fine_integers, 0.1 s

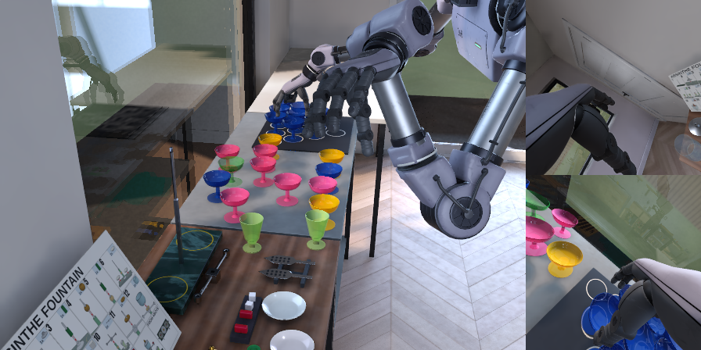R 430 -665 111, 0 0 -100, 100 -8 0, 85, tips 14 -4 124, 25 97 125, 5 96 125, -11 40 66, -27 37 60. L 387 465 476, 10 57 -81, -68 -56 -48, 96, tips 15 12 123, 26 -105 124, 5 -106 125, -16 -106 122, -40 -102 103. Base. Camera 470 1165 762, 3 -90 -44, -100 -3 -1
42954,-66465,11058,23110,21230,-55,8512,1450,-354,12414,2507,9667,12516,500,9649,12535,-1133,4038,6598,-2700,3740,5959,38655,46480,47575,-23394,9635,1788,9600,1502,1197,12309,2592,-10542,12444,500,-10618,12530,-1612,-10640,12166,-3972,-10202,10318,0,0,0

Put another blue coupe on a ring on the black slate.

45246,-61913,11328,22659,21807,34,8788,1457,-449,12417,2501,9757,12516,500,9763,12533,-1137,4038,6609,-2722,3804,5910,38659,46516,47600,-23387,9631,1794,9600,1500,1194,12310,2592,-10540,12445,500,-10616,12531,-1612,-10639,12166,-3972,-10202,10319,5,15,3
